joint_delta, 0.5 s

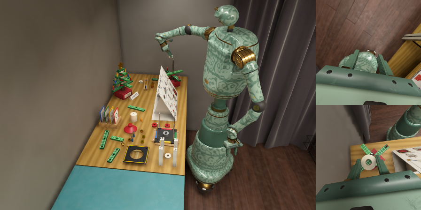R joints 58 80 -74 66 -139 135 129, 248 -617 1101, -53 14 -84, 25 97 1, 42. L joints -20 30 -45 65 11 -46 -25, 25 339 659, -5 19 -98, 100 2 -4, 54. Torso joints 516. Base. Camera 857 1407 1954, -19 -80 -56, -97 23 0

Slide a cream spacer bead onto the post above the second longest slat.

R433540511587594410604490 B500500500
